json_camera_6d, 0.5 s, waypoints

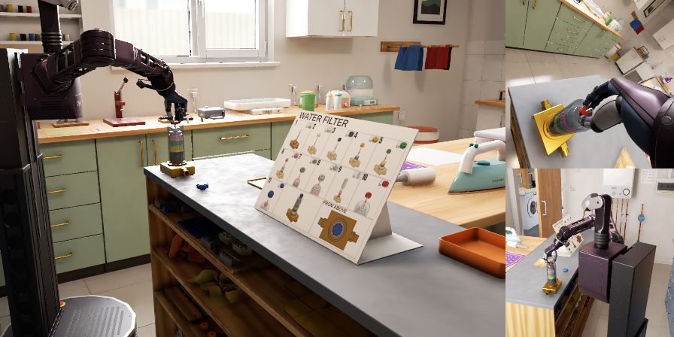R -273 -167 1643, 1 97 24, 47 -22 85, 17, tips 13 25 104, 19 53 105, 5 55 105, -8 34 52, -17 33 47. Base. Camera 419, -1 -97 -24
{"arm": {"position": [-0.273, -0.167, 1.643], "rotation": [-0.882, -0.105, 0.459, 0.471, -0.217, 0.855], "gripper": 0.017, "thumb": [0.013, 0.025, 0.104], "index": [0.019, 0.053, 0.105], "middle": [0.005, 0.055, 0.105], "ring": [-0.008, 0.034, 0.052], "little": [-0.017, 0.033, 0.047]}, "base": [0.000, 0.000, 0.000]}

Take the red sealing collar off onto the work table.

{"arm": {"position": [-0.271, -0.207, 1.633], "rotation": [-0.880, -0.108, 0.463, 0.475, -0.216, 0.853], "gripper": 0.002, "thumb": [0.014, 0.034, 0.102], "index": [0.019, 0.050, 0.103], "middle": [0.005, 0.049, 0.103], "ring": [-0.008, 0.033, 0.050], "little": [-0.017, 0.033, 0.044]}, "base": [0.000, 0.000, 0.000]}
